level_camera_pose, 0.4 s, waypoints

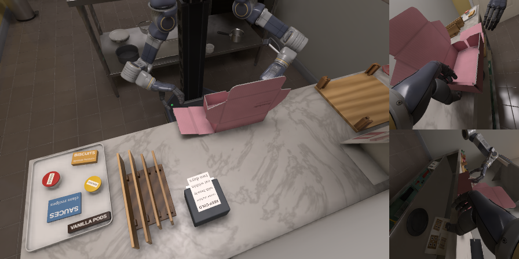R -75 737 625, 37 79 -50, 92 -23 32, 44, tips 15 17 124, 21 76 125, 4 76 125, -12 76 122, -28 78 109. L 305 663 648, -14 99 -10, 64 17 75, 35, tips 15 -22 125, 21 -72 126, 4 -70 122, -13 -73 121, -28 -74 109. Base. Camera 1567, 2 83 55, 100 -3 0
R481684406537579450592477532044t500500500i500500500m500500500r500500500l500500500 L576666412486599490564517575035t500500500i500500500m500500500r500500500l500500500 B500500500

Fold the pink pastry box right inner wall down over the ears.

R481684406536579451592477532044t500499500m500501500l500501500 L576665412487599494565513575063t500516500i500484500m500478506r500485501l500484499
